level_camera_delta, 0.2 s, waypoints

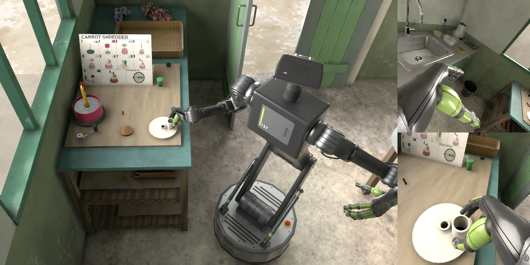R -102 1511 1340, -50 87 -3, -5 1 100, 54, tips 15 12 125, 24 81 126, 6 81 125, -10 40 66, -21 39 60. L 578 1119 659, -71 50 50, 57 -1 82, 96, tips 15 12 123, 21 -106 124, 4 -106 125, -13 -107 122, -28 -104 102. Base. Camera 1575, 2 77 64, 100 -3 0

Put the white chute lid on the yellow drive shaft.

R500500500500500500478t500512500i500488500m500488500l500500499 L500500500500500500500 B500500500
